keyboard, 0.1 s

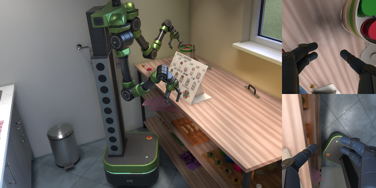R 131 861 1543, -1 100 -1, -88 -1 -47, 48, tips 0 -33 146, 12 32 146, -12 32 147. L 256 804 2508, 1 100 0, 99 -1 -15, 47, tips 0 33 145, 12 -32 147, -12 -32 147. Base. Camera 1762, -4 45 89, 100 9 0

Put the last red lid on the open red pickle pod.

L> a23 f6 s7 q3
